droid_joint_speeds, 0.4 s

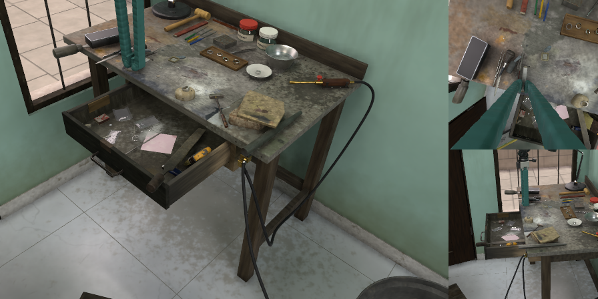R joints -62 40 68 0 72 8, 530 873 795, 0 0 -100, 80 -59 0, 7. Torso joints 180. Camera 679 -368 1486, 11 75 -65, 99 -8 8

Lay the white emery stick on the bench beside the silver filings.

[-0.02, -0.18, 0.35, 0.00, -0.17, 0.02, 0.87, -0.001]
